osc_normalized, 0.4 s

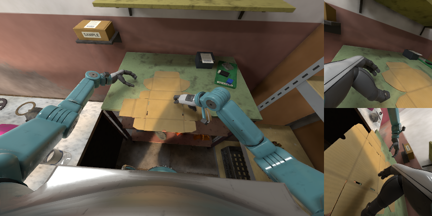R 487 -99 842, 32 -13 -94, 41 91 2, 96, tips 15 -12 123, 21 106 124, 4 106 125. L 649 223 849, 0 -83 -56, -100 0 -1, 59, tips 15 -10 124, 21 -84 125, 4 -84 125. Base. Head 4 57. Camera 141 5 1339, 54 4 -84, 7 -100 0

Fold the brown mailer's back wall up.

[-0.185, 0.056, -0.157, -0.013, 0.001, 0.012, -1.00, 0.000, 0.000, 0.000, 0.000, 0.000, 0.000, 0.000, 0.000, 0.000, 0.155, -0.039, -0.080, -0.107, -0.007, 0.351, -0.24, 0.000, 0.000, 0.000, 0.000, 0.000, 0.000, 0.000, 0.000, 0.000, 0.000, 0.000, 0.000, 0.000, 0.000]
